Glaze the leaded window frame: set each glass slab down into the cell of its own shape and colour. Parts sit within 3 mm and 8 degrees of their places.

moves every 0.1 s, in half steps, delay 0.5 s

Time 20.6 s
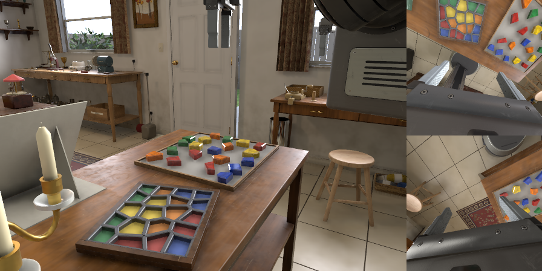C516 R614507535500600500430500429110e664417503 L505500422499600500526500597110e489404364

B499500576
B500500580
R498500499 B500500583
L500500497 B500500584
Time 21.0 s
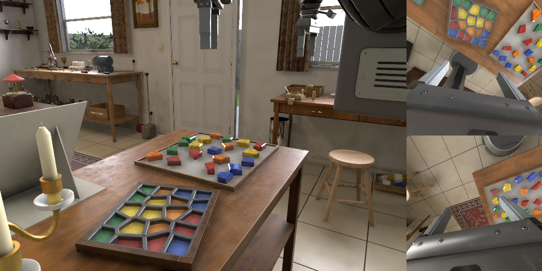C516 R590508536500600500440500420110e645417511 L499500409500600500513500599110e491404349

B500500584
B500500583
B500500581
B500500578
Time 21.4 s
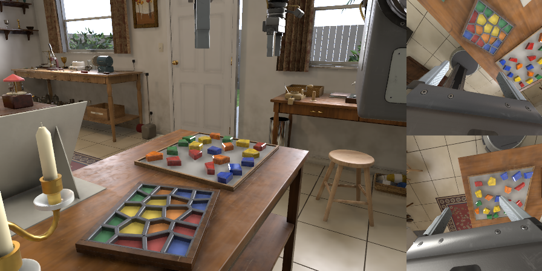C516 R552507528500600500462500408110e607417517 L495500382500600500488500599110e504404320

B500500573
B500500566
B500500559
R503500501 B500500552
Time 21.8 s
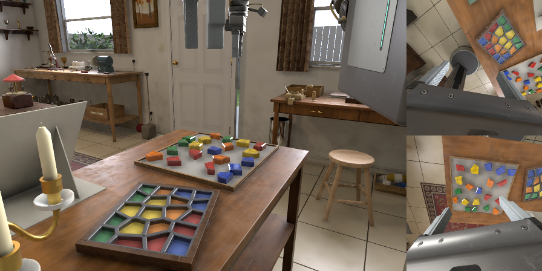C516 R522507514500600500482500402110e582417516 L496500359500600500467500594110e516404303

L501500504 B500500543
R501500504 B500500534
R501500504 B500500524
B500500514
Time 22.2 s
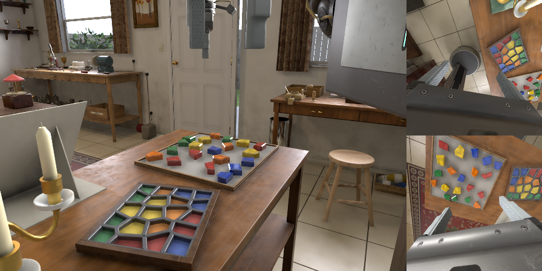C516 R492507491500600500506500400110e547417507 L504500335500600500446500584110e538404283

R502500501 L499498502
hold
hold
hold
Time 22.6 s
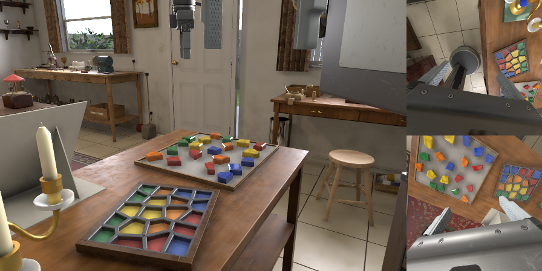C516 R479507478500600500518500402110e534417500 L510500324500600500436500577110e549404277

R500500500
hold
hold
hold
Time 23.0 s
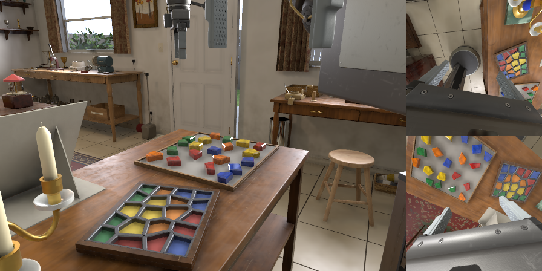C516 R478507476500600500519500402110e534417500 L510500323500600500435500576110e549404277

E494501
E474507
E444515
E417523
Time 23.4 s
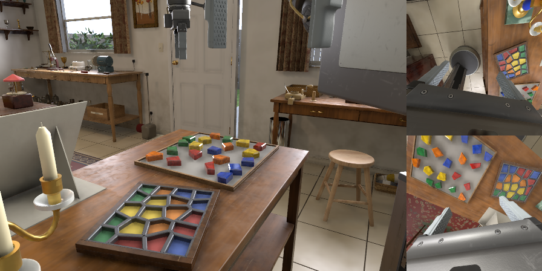C516 R478507476500600500519500402110e534417500 L510500323500600500435500576110e549404277

E406525
E419522
hold
hold
hold
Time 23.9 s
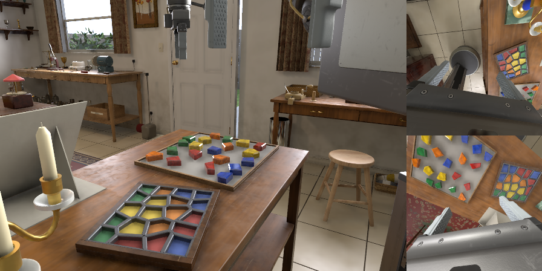C516 R478507476500600500519500402110e534417500 L510500323500600500435500576110e549404277

hold
hold
hold
hold
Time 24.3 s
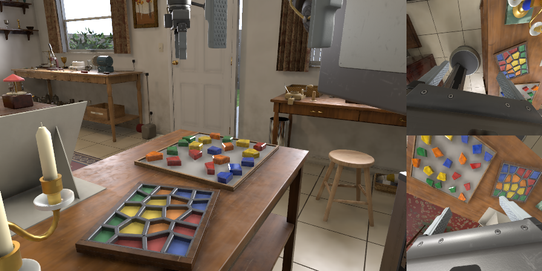C516 R478507476500600500519500402110e534417500 L510500323500600500435500576110e549404277

hold
R500500503
R500498513498504501500
R500496523498508504500
R502496534498512504500
R504498546498514507500e529506523
R504500556496518508500e537510527
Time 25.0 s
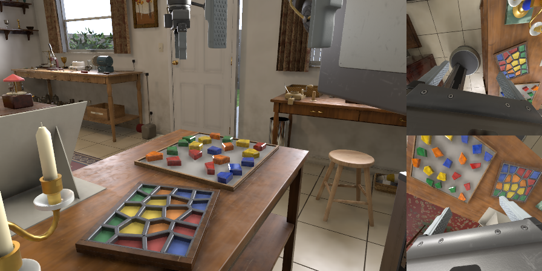C516 R478507476500600500519500402110e534417500 L510500323500600500435500576110e549404277

R506502565496520508500e543516534
R509506572493522508500e544526539
R513510580493524508500e548530543
R518520583492526509500e551538547
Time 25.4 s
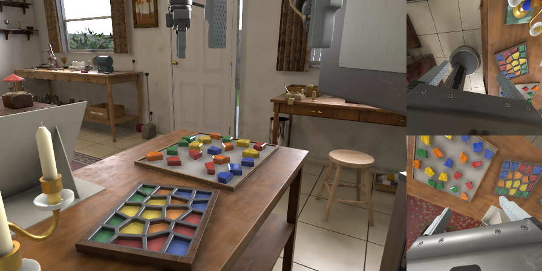C516 R478507482498600499513499401110e536418503 L510500323500600500435500576110e549404277

R523528582491528508500
R526540580489528506500
R528552575488526504500
R527564568487526503500
